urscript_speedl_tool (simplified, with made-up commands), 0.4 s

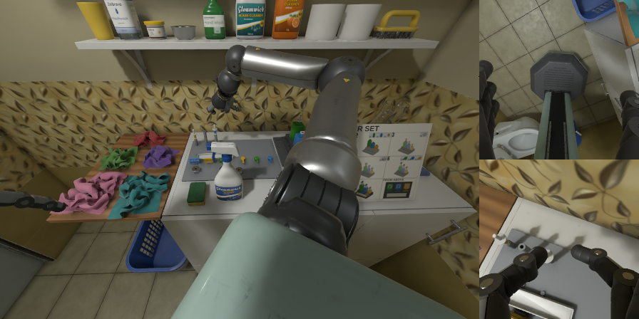R -100 344 715, -28 75 60, 89 -3 45, 24, tips 0 -22 145, 23 99 132, 0 20 146, -23 99 132. L -391 275 101, 0 100 0, 49 0 87, 126, tips 0 76 145, 23 -74 147, 0 -74 147, -23 -74 147. Base. Head -61 42. Camera 1406, 0 68 74, 100 0 0

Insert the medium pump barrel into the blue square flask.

right: speedl(in_tool([-0.041, -0.055, 0.082, 0.11, -0.05, -0.11]), a=5)
right: rq_move(205)
right: set_thumb([0.000, 0.000, 0.000])
right: set_index([0.000, 0.000, 0.000])
right: set_middle([0.000, 0.000, 0.000])
right: set_ring([0.000, 0.000, 0.000])
left: speedl(in_tool([0.000, 0.000, 0.000, 0.00, 0.00, 0.00]), a=5)
left: rq_move(0)
left: set_thumb([0.000, 0.000, 0.000])
left: set_index([0.000, 0.000, 0.000])
left: set_middle([0.000, 0.000, 0.000])
left: set_ring([0.000, 0.000, 0.000])
set_base([0.000, 0.000, 0.000])
set_head([0.00, 0.00])
